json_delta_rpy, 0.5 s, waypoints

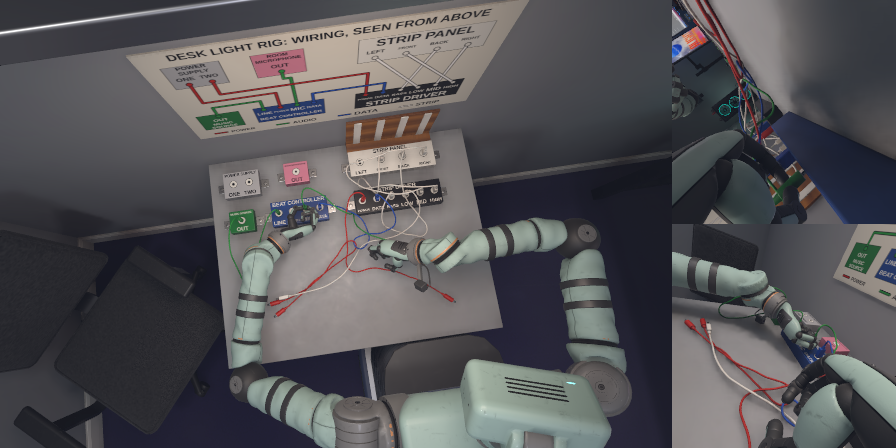R 420 124 90, -30 30 -91, 71 70 0, 11, tips 15 23 91, 15 56 92, 5 37 62. L 606 294 53, 95 -24 -21, 26 96 8, 0, tips 16 -30 91, 15 -46 92, 6 -38 52. Base. Camera 355 232 1150, 17 -1 -99, -15 -99 -2

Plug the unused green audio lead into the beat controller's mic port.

{"right": {"position": {"x": 0.3, "y": 0.2, "z": -0.2}, "grip": 0.14, "thumb": {"thumb_x": -0.1, "thumb_y": 0.1, "thumb_z": 0.0}, "index": {"index_x": 0.0, "index_y": -0.1, "index_z": 0.0}, "middle": {"middle_x": 0.0, "middle_y": -0.1, "middle_z": -0.6}}, "left": {"position": {"x": 0.5, "y": 0.7, "z": -6.7}, "rotation": {"roll": 0.1, "pitch": 0.1, "yaw": 0.0}, "thumb": {"thumb_x": 2.9, "thumb_y": -24.5, "thumb_z": -19.3}, "index": {"index_x": 7.1, "index_y": 25.3, "index_z": -23.4}, "middle": {"middle_x": 0.0, "middle_y": 0.0, "middle_z": -0.1}}, "base": {"forward": 0.0, "left": -0.2, "turn_left": 0.0}}
